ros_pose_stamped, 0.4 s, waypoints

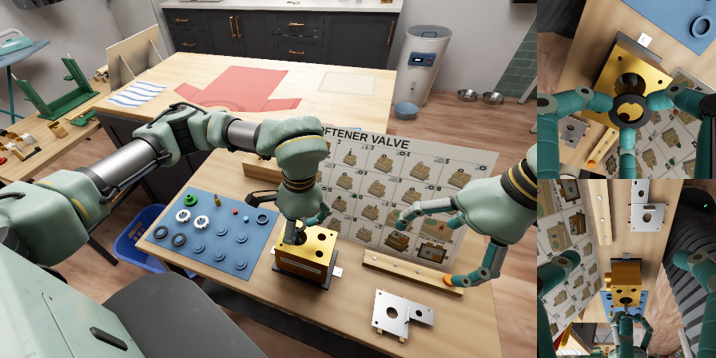R 515 -177 243, -8 26 -96, -97 20 14, 110, tips 0 -63 147, 55 31 147, -55 31 147. L 438 59 159, 0 0 -100, 22 98 0, 37, tips 0 30 132, 22 -11 132, -21 -11 132. Base. Camera 178 -125 651, 49 49 -72, 64 -76 -8
right_pose: {position: {x: 0.5152, y: -0.1769, z: 0.2429}, orientation: {x: -0.619, y: 0.773, z: 0.131, w: 0.051}}
right_gripper: {position: 0.1098}
right_thumb: {thumb_x: 0.0000, thumb_y: -0.0627, thumb_z: 0.1467}
right_index: {index_x: 0.0546, index_y: 0.0314, index_z: 0.1466}
right_middle: {middle_x: -0.0546, middle_y: 0.0314, middle_z: 0.1466}
left_pose: {position: {x: 0.4381, y: 0.0592, z: 0.1592}, orientation: {x: -0.109, y: -0.994, z: -0.002, w: 0.000}}
left_gripper: {position: 0.0367}
left_thumb: {thumb_x: 0.0000, thumb_y: 0.0301, thumb_z: 0.1323}
left_index: {index_x: 0.0220, index_y: -0.0112, index_z: 0.1318}
left_middle: {middle_x: -0.0214, middle_y: -0.0113, middle_z: 0.1321}
base: {forward: 0.0000, left: 0.0000, turn_left: 0.000}

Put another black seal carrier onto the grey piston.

right_pose: {position: {x: 0.5155, y: -0.1768, z: 0.2426}, orientation: {x: -0.619, y: 0.773, z: 0.131, w: 0.050}}
right_gripper: {position: 0.1097}
right_index: {index_x: 0.0548, index_y: 0.0313, index_z: 0.1465}
right_middle: {middle_x: -0.0548, middle_y: 0.0313, middle_z: 0.1465}
left_pose: {position: {x: 0.4387, y: 0.0587, z: 0.1128}, orientation: {x: -0.109, y: -0.994, z: -0.002, w: -0.001}}
left_gripper: {position: 0.0217}
left_thumb: {thumb_x: 0.0000, thumb_y: 0.0247, thumb_z: 0.1301}
left_index: {index_x: 0.0186, index_y: -0.0069, index_z: 0.1298}
left_middle: {middle_x: -0.0177, middle_y: -0.0078, middle_z: 0.1300}
base: {forward: -0.0001, left: 0.0000, turn_left: 0.000}
